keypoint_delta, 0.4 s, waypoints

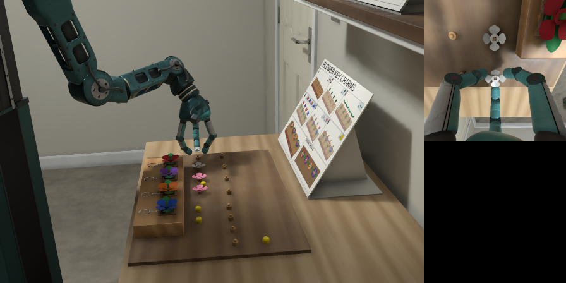R -74 542 1366, 0 100 0, -89 0 46, 35, tips 0 -25 152, 23 13 152, -23 13 152. Base. Camera 592, -2 36 93, 100 5 0

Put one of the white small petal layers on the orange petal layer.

R471449371496500501504500497t500501500i498499499m502499499
